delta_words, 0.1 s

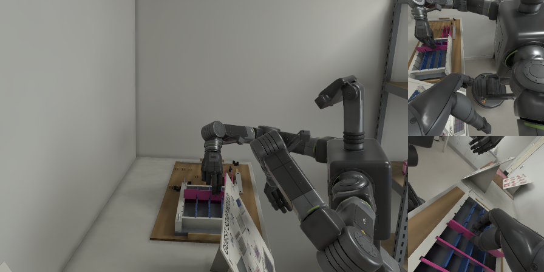R 63 569 1396, 0 100 -5, 1 -5 -100, 0, tips 14 40 125, 23 54 125, 6 54 125, -10 43 56, -22 42 51. L 271 458 1024, 55 81 -18, 13 -30 -95, 96, tips 15 12 123, 21 -106 124, 4 -106 125, -13 -107 122, -28 -104 102. Base. Camera 659, 1 25 97, 100 -4 0

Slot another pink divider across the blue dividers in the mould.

R down 11 near 1 tipaway 0 open 1t500512496i499495498m499493497r500500500l500500500 L right 0 B500500500
